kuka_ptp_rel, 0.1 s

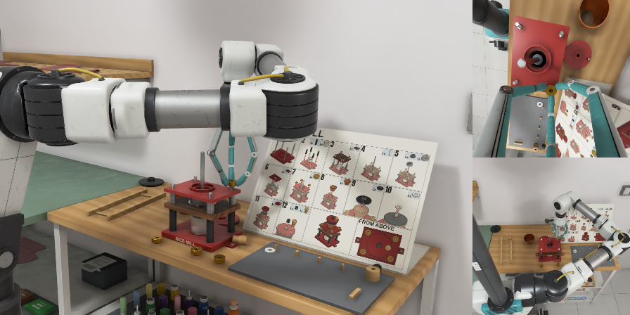R joints 97 67 -83 106 -85 100 -116, 462 -295 147, -1 1 -100, 91 -41 -1, 20, tips 0 -16 199, 15 8 199, -14 8 199. Torso joints 328. Base. Camera -531 -906 471, 83 50 -22, 52 -85 2

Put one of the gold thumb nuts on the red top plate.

PTP_REL {A1 -0.04, A2 0.05, A3 0.04, A4 0.04, A5 -0.01, A6 0.00, A7 -0.01}
GRIP(4.9)
SET_middle({middle_x -1.4, middle_y -0.5, middle_z -0.1})
